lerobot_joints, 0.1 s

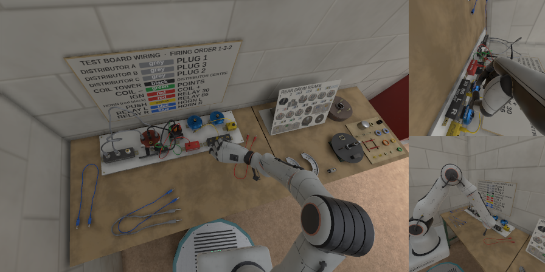R joints 17 32 119 -68 -63 -14, 671 20 92, 78 8 -62, -9 100 2, 7, tips 24 46 154, 25 88 157, 9 61 105, -14 57 94, -31 55 85. Torso joints 539. Base. Camera 300 244 989, 42 -14 -89, -9 -99 11
{"j1.pos": 17.0, "j2.pos": 32.0, "j3.pos": 118.9, "j4.pos": -67.7, "j5.pos": -62.9, "j6.pos": -13.5, "grip.pos": 5, "thumb_x.pos": 24.0, "thumb_y.pos": 46.2, "thumb_z.pos": 154.5, "index_x.pos": 24.9, "index_y.pos": 87.9, "index_z.pos": 156.9, "middle_x.pos": 8.9, "middle_y.pos": 61.4, "middle_z.pos": 105.0, "ring_x.pos": -14.1, "ring_y.pos": 57.0, "ring_z.pos": 93.6, "little_x.pos": -30.6, "little_y.pos": 55.4, "little_z.pos": 84.5, "t1.pos": 539.5, "forward.pos": 0.0, "left.pos": 0.0, "turn_left.pos": 0.0}

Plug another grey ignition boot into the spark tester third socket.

{"j1.pos": 16.5, "j2.pos": 27.1, "j3.pos": 122.4, "j4.pos": -74.0, "j5.pos": -61.6, "j6.pos": -9.4, "grip.pos": 5, "thumb_x.pos": 24.0, "thumb_y.pos": 46.3, "thumb_z.pos": 154.5, "index_x.pos": 24.8, "index_y.pos": 87.2, "index_z.pos": 156.7, "middle_x.pos": 8.7, "middle_y.pos": 62.0, "middle_z.pos": 105.0, "ring_x.pos": -14.1, "ring_y.pos": 57.0, "ring_z.pos": 93.7, "little_x.pos": -30.2, "little_y.pos": 55.4, "little_z.pos": 84.6, "t1.pos": 539.4, "forward.pos": 0.0, "left.pos": 0.0, "turn_left.pos": 0.0}
